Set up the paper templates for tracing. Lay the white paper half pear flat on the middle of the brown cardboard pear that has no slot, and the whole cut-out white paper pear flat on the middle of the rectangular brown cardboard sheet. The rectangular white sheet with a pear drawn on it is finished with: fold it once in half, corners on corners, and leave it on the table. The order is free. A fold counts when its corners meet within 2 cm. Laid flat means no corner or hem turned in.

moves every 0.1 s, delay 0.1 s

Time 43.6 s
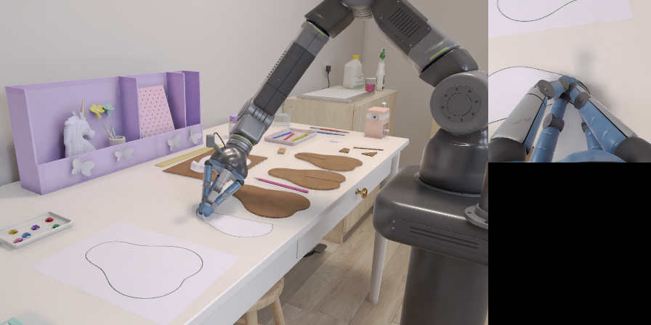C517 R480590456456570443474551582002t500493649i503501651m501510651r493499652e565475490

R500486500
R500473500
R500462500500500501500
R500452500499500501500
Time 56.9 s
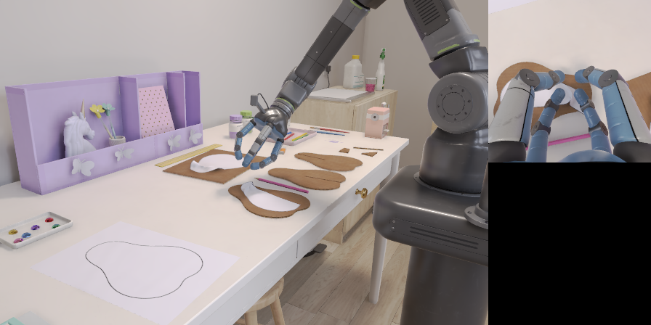C517 R502573490446569452490551585026t500479647i521500647m500521647r479500647e584460485

R469489447499494501500t500484500i517500500m500517500r483500500
R468489446499493501500t500483500i518500500m500518500r482500500
R469488446498494501500t500483500i518500500m500518500r481500500
R469488446498494502500t500486500i515500500m500515500r485500500
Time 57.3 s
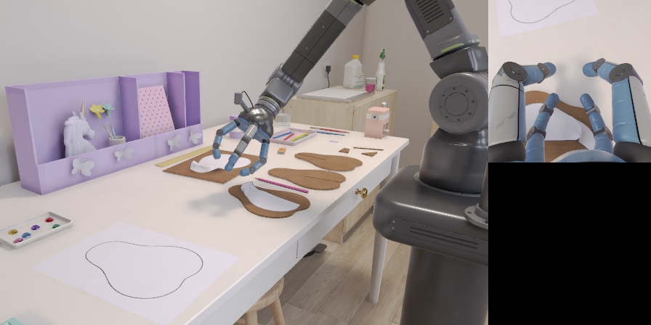C517 R492569472449568447483552584061t500461647i538500647m500538647r462500647e581460480

R469488446498494502500
R468488446499493502500
R468489446499493501500
R468488446499494501500
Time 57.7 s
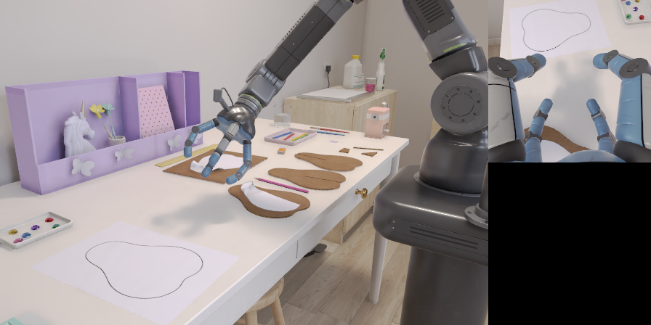C517 R481565453452566442476553581089t500447647i552500647m500552647r448500647e576460476

R468488446498494502500
R469488446498494502500
R469488447498494502500
R469488446498494502500
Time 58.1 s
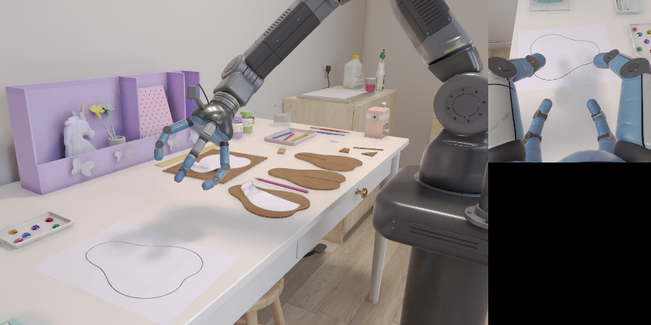C517 R470561434456564437468554578090t500447647i553500647m500553647r448500647e569463473

R468488446498494502500
R468489446499494501500
R470489449499494501500
R479492464499496501500
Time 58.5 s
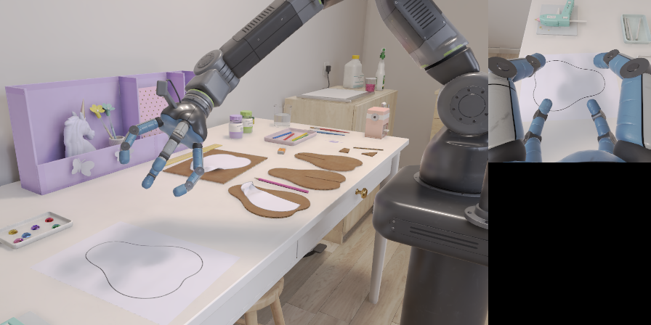C517 R459557415460563433462555574090t500447647i553500647m500553647r448500647e560468467

hold
hold
hold
hold
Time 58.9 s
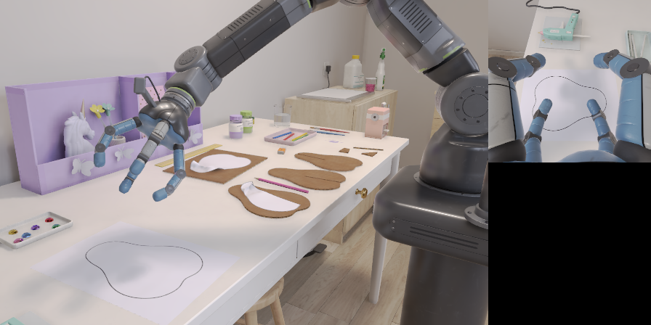C517 R454555406462562431459555572090t500447647i553500647m500553647r448500647e556470464

R499520499501500499500
R499539498503500499500
R498555497504500498500
R498556498504500498500
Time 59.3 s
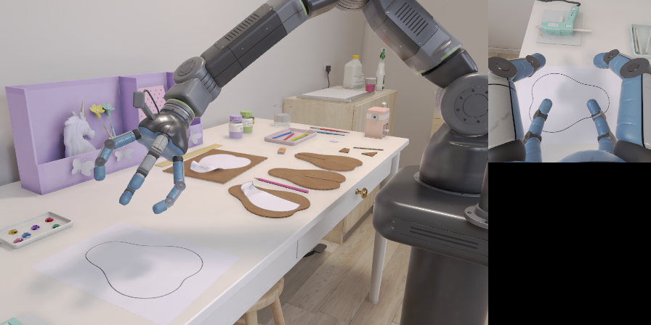C517 R454563405463563432459554573090t500447647i553500647m500553647r448500647e554473464

R498551498503500498500
R499542499
R500531499
R500521500
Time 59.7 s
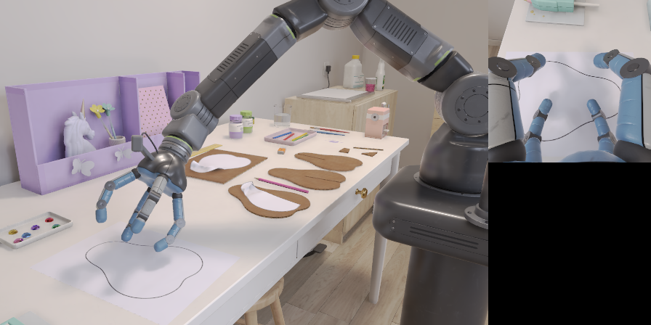C517 R454581405464566434460553575090t500447647i553500647m500553647r448500647e545483465

R500513500501501500500
R500509500
R501507500
R500507500
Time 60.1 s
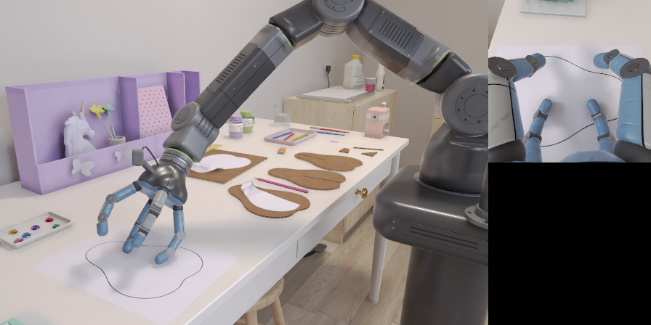C517 R454585405464567435461552576090t500447647i553500647m500553647r448500647e544485466

R500505500m500501500
Rr498501500
Rr497502500
Rm498503500r497503500
Rm498504500r496503500
Rt500503500i497500500m498498500r502503500
R500503500t500505500i495500500m499495501r505502501
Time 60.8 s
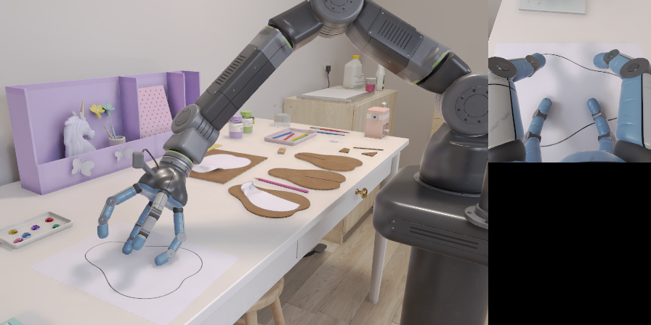C517 R453586405464567435461552576088t500447647i553500647m501551646r449498646e544485466

R501504501t500505500
R501504501501500499500t500505500i495500500m499495500r505502500
R501504501t500505500i495500500m498495500r505502500
Rt500505500i495500500m498495500r505502500
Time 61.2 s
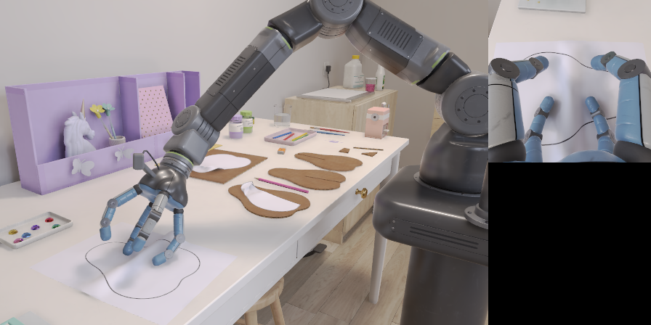C517 R454586405464567435461552576077t500453647i548500647m502545647r455498647e544486466

R500503502t500506500i495500500m498495500r505502500
R501503501501500499500t500506500i495500500m498495500r505502500
R501503502t500506500i494500500m498495500r505501500
R501503501t500506499i494500499m498496500r504501500
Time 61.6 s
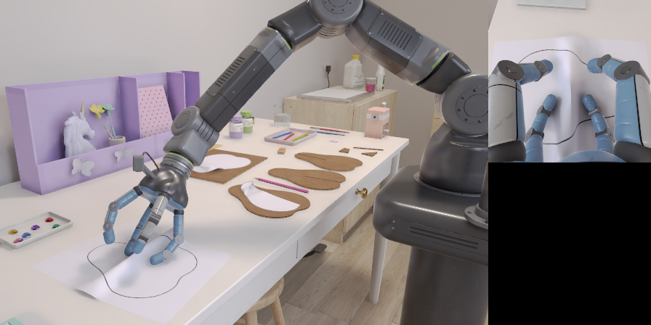C517 R454587406464568436462552576063t500460647i542500647m502538646r462499646e544486465

R501503501501500500500t500506500i494500500m499496501r504501501
R501503501t500505500i495500500m499496501r504501501
R501503501502499499500t500505500i495500500m499496500r504502500
Rt500505500i495500500m498495500r505502500
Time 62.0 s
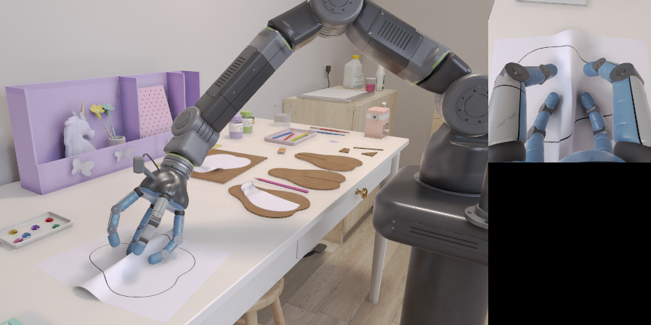C517 R454588406465569437462551577049t500467647i535500647m502532647r468498647e544486465

R500502501t500505500i495500500m498495500r505502500
R501503502t500505500i495500500m499496500r504501500
R501503501501500499500t500505500i495500500m499495500r505501500
R501503501t500505500i495500500m499496500r504501500
